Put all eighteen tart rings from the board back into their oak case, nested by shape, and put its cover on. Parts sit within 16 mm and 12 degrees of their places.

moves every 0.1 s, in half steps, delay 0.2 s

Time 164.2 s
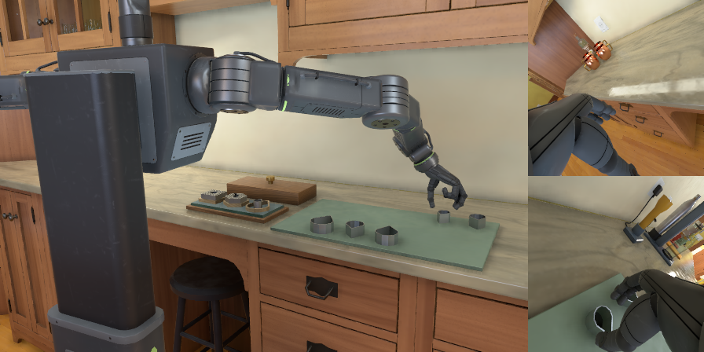C512 R617583528500600500598500478046t512510604i520568605m505569605r492534555l482533549e558510472 L337547585500600500532500405081t513510603i518411604m503410605r489410602l476412586e313499494

hold
R501510499500502500500
R504520496
R504528496e495508514
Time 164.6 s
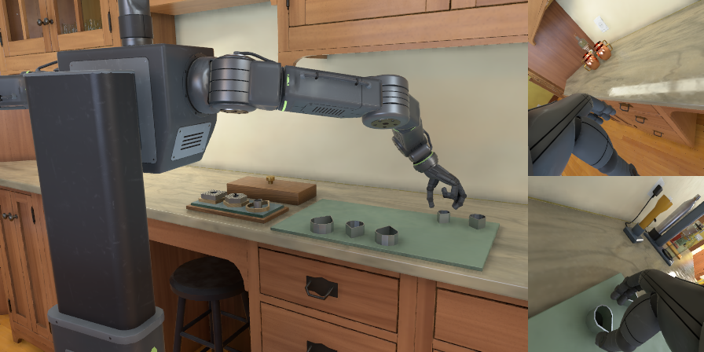C512 R616583528500600500598500478046t512510604i520568605m505569605r492534555l482533549e558510472 L337547585500600500532500405081t513510603i518411604m503410605r489410602l476412586e313499494

R501528496t500504500i500497500m500498500
R500520497t500509500i500492500m500492500
R499514499t500513500i500488500m500488500
Rt500511500i500489500m500488500
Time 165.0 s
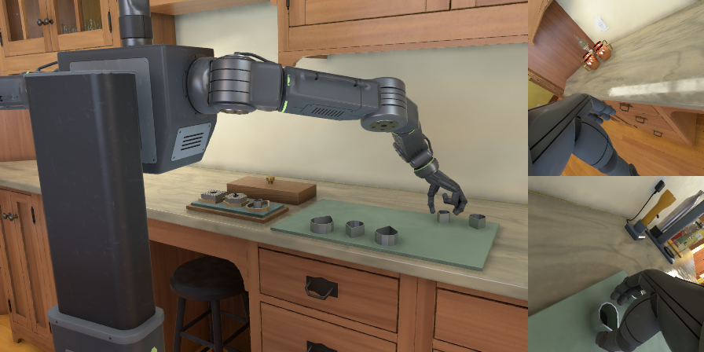C512 R617587528500600500597500477043t513512604i520567605m505568605r492534555l482533549e558511473 L337547586500600500532500405081t513510603i518411604m503410605r489410602l476412586e313499494

Rt500503500i500498500m500499500
Rt501511497i499495498m500499498r500500498l501500499
Rt502520494i499491497m499495497l501500498
Rt503522493i499489497m499492497r500500497
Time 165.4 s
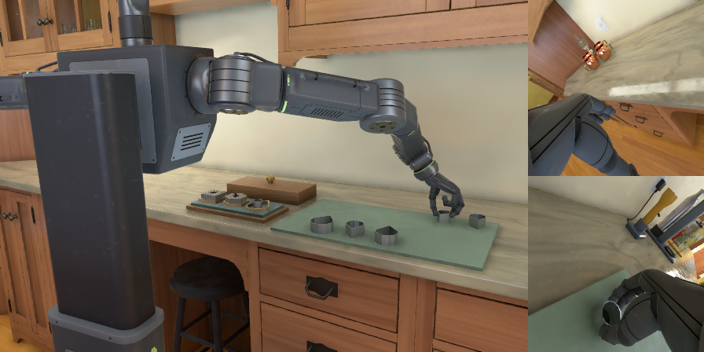C512 R617588528500600500597500477028t512519605i520560606m506559605r492534555l482533549e557512474 L337547585500600500532500405081t513510603i518411604m503410605r489410602l476412586e313500494

Rt503522493i498486497m500490497l501500498
R500486497i498485496m500490497r500500498l500500498
R500464497r500500498
R487438502500490500500r500500498l500500498
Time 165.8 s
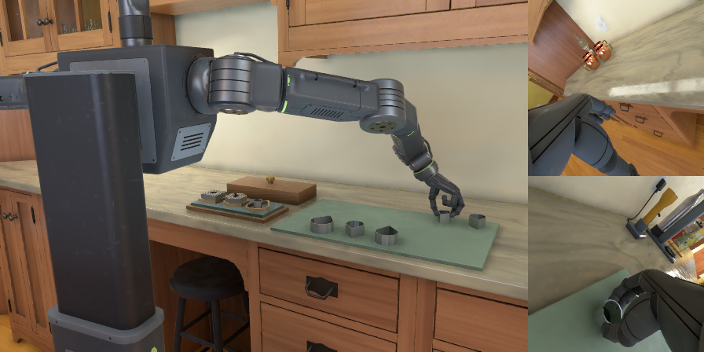C512 R617588528500600500597500477025t512521604i520560605m505558604r492534553l483533547e557512474 L337547586500600500532500405081t513510603i518411604m503410605r489410602l476412586e313500494

R465418506500474500500
R440422512500456500500r500500498l500501498
R416446517500438500500
R400472522501426501500
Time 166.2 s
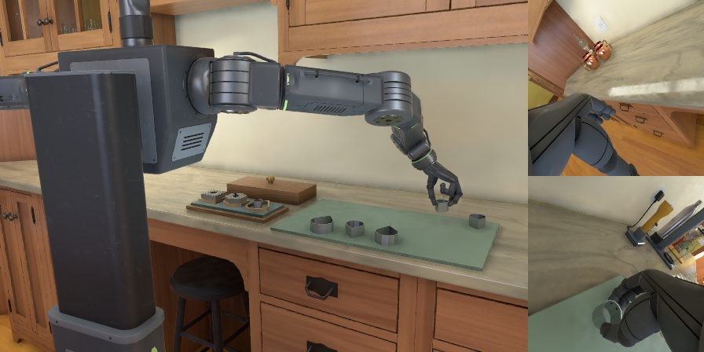C512 R614579529500600500599500485025t512521604i520560605m505558604r492534550l482533545e559508470 L337547586500600500532500405081t513510603i518411604m503410605r489410602l476412586e313500494

R393490524501420501500r500501498l500501499e503482438
R392496525501420501500
R389498526500418503500
R389498526500418503500
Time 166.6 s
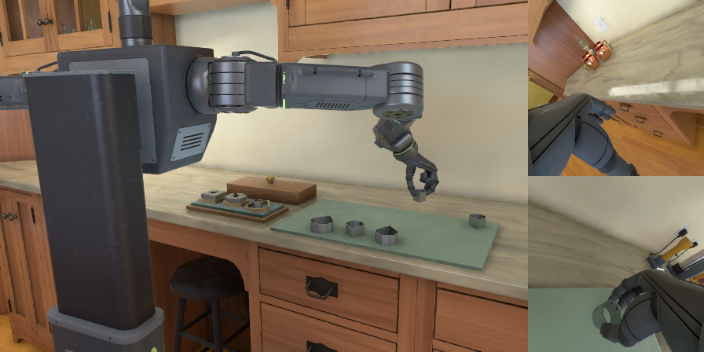C512 R599574532501600500597499525025t512521604i520560605m505558604r492534548l482535543e560504458 L337547585500600500532500405081t513510603i518411604m503410605r489410602l476412586e313500494

R388500524499418501500
R391500524501418501500
R389500526501418501500
R391500524501418501500m500492498r500501499
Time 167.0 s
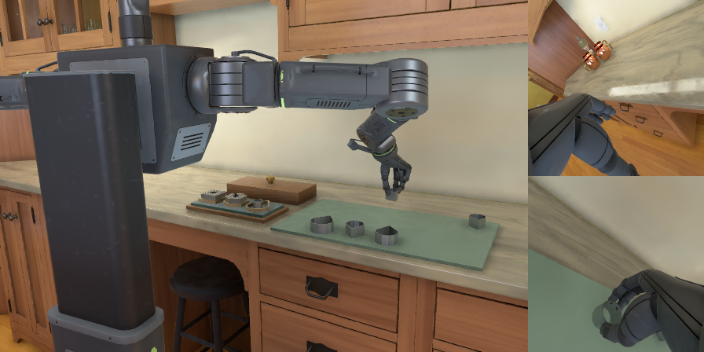C512 R582574537501600499576500564025t512521604i520560605m505558604r492535548l482535543e560503452 L337547586500600500532500405081t513510603i518411604m503410605r489410602l476412586e312499494

R391498524501418501500
R391498524501418501500
R389498526501418501500e502494524
R389500526500418503500e503492532
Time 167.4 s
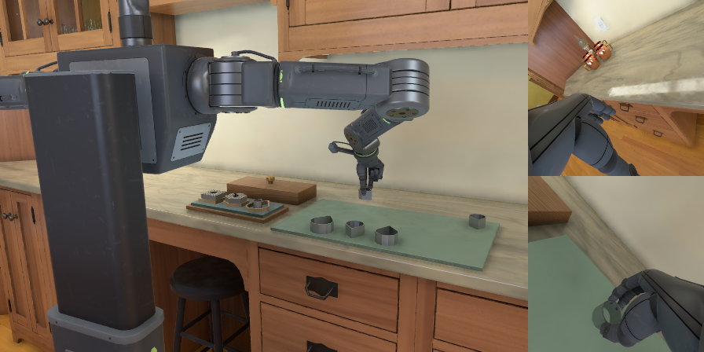C512 R566574541501600500545500589025t512521604i521560605m505558605r492535547l482535543e560503450 L337547585500600500532500405081t513510603i518411604m503410605r489410602l476412586e312499494

R391500527499418501500e503490544
R391500527500418500500e502492551
R392500525501418501500
R392498525501418501500
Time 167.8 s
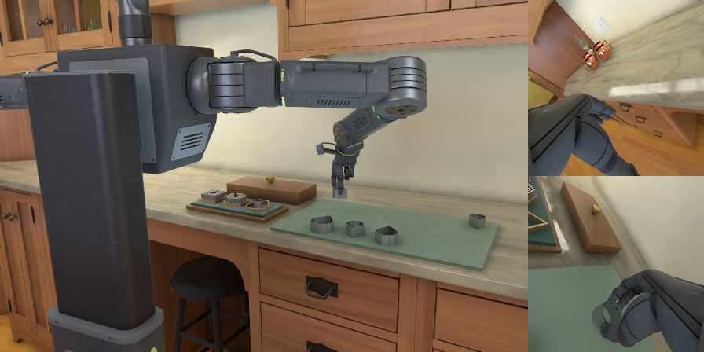C512 R547574546501600499496501600025t512521604i521560605m505558605r492535547l482535543e560502454 L337547585500600500532500405081t513510603i518411604m503410605r489410602l476412586e312499494

R391498524500418503500
R389498526500418503500
R389498526500416503500
R389498526501416501500
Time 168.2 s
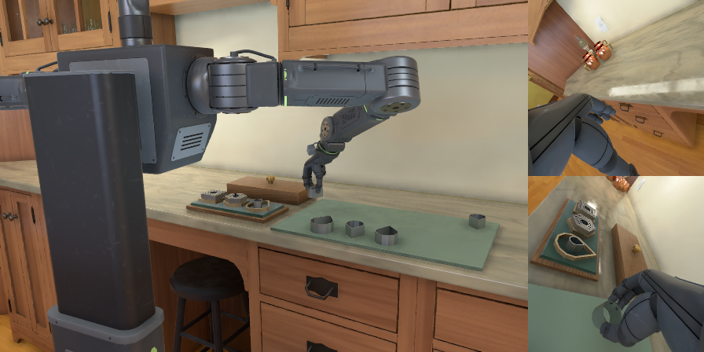C512 R532574550501600500457501590025t512521604i521560605m505558605r492535547l482535543e560502463 L337547586500600500532500405081t513510603i518411604m503410605r489410602l476412586e312499494

R389498526501418501500e475520594
R389498526501418501500e469520599
R391498524500420503500e460518605
R399500524501424501500
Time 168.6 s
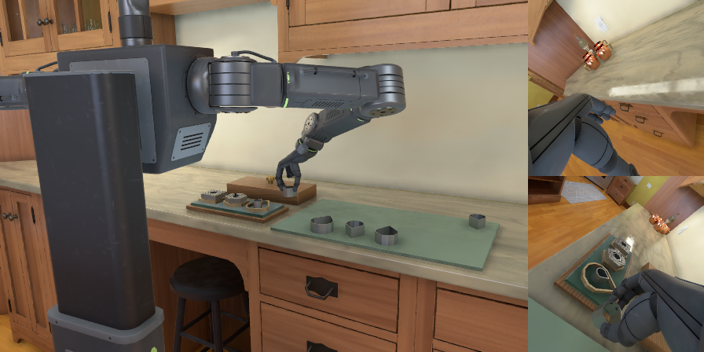C512 R512574555501600500418501557025t512521604i521560605m505558605r492535547l482535543e558504477 L337547586500600500532500405081t513510603i518411604m503410605r489410602l476412586e313499494

R410504521500432500500
R430510514500446500500
R451516509500464500500
R470518503501478501500
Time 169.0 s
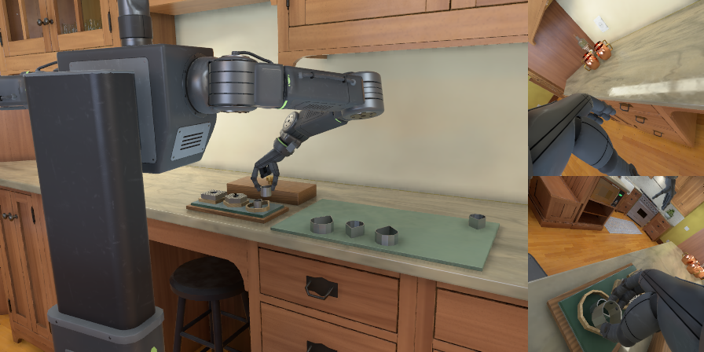C512 R498574559501600500403500523025t512521604i521560605m505558605r492535547l482535543e551507493 L336547586500600500532500405081t513510603i518411604m503410605r489410602l476412586e313499494

R486512501501490501500
hold
hold
hold
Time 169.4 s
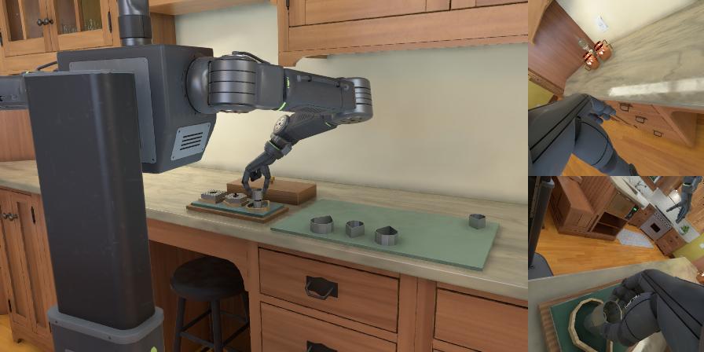C512 R491577561500600500400500506025t512521604i521560605m505558605r492535547l482535543e547511499 L336547586500600500532500405081t513510603i518411604m503410605r489410602l476412586e313499494

Rt504522492i497485496r500501500
hold
hold
R504498496
hold
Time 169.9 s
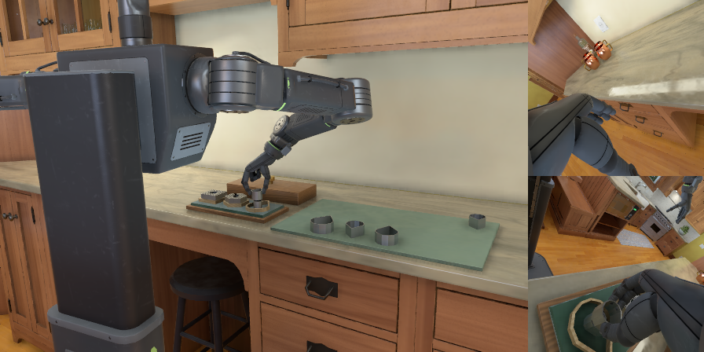C512 R491577561500600500400500506025t513521604i520560605m505558605r492536547l482535543e547511500 L336547586500600500532500405081t513510603i518411604m503410605r489410602l476412586e313499494

hold
hold
Rt501522493
hold
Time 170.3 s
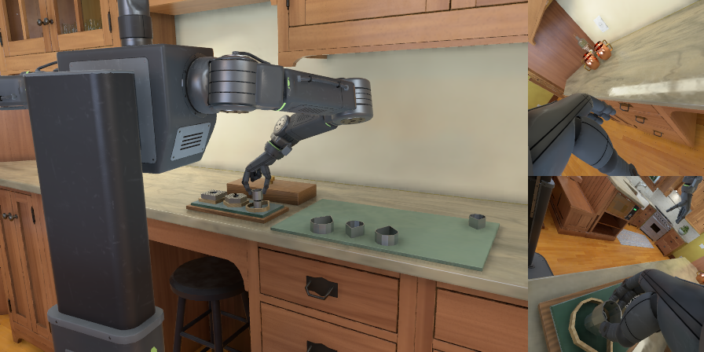C512 R491577561500600500400500506025t514521604i519560605m505558605r492536547l482535543e547511499 L336547586500600500532500405081t513510603i518411604m503410605r489410602l476412586e313499494

R500500497500498500500
R501502499501492501500
R501506499503486503500
R503510497504488504500
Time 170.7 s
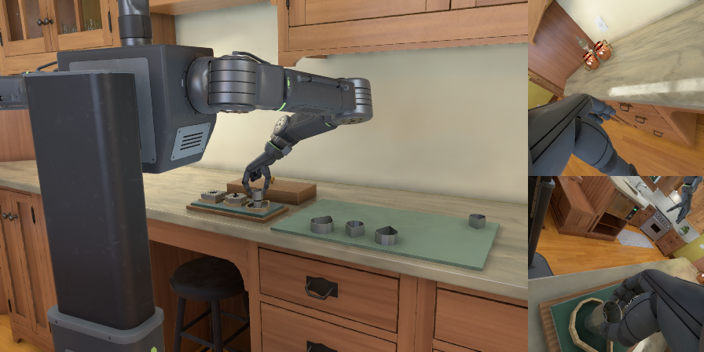C512 R491577561500600500400500505025t513521604i519560605m505558605r492536547l482535543e547511499 L336547586500600500532500405081t513510603i518411604m503410605r489410602l476412586e313499494

R501514496503492503500
R501518496
R501520496
R500522497
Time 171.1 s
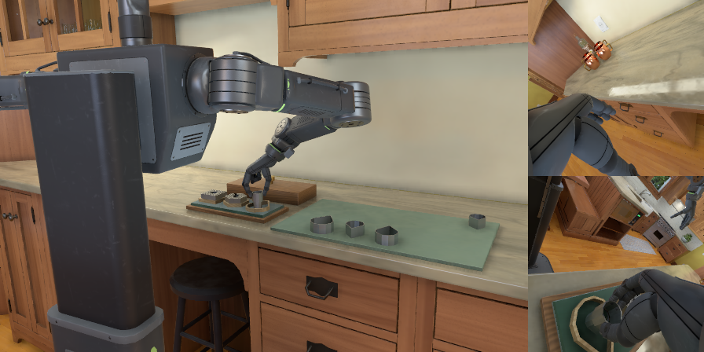C512 R491579561498600502400498499025t513521604i519560605m505558605r492536547l482535543e546513500 L336547586500600500532500405081t513510603i518411604m503410605r489410602l476412586e313499494

R501524499
R501524499
R501518499
R500510497
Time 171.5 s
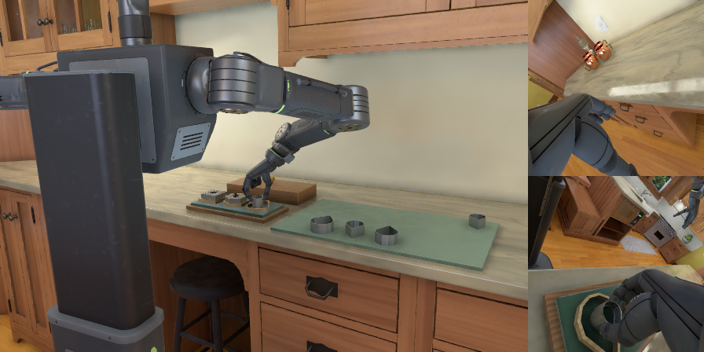C512 R491583561498600502400498499025t513521604i519560605m505558605r492536547l482535543e546515500 L336547586500600500532500405081t513510603i518411604m503410605r489410602l476412586e313499494

hold
hold
Rt501522493i499485496m501492497
hold
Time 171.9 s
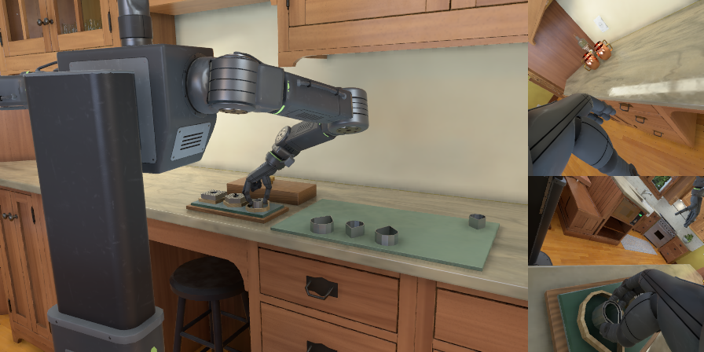C512 R491585561498600502400498499025t513521604i519560605m505558605r492536547l482535543e545516500 L336547586500600500532500405081t513510603i518411604m503410605r489410602l476412586e313499494

hold
Rt501511497i498493498m500496498
R501500499t501500500i499500500m499500500
R501502499t501499500i499501500m499501500
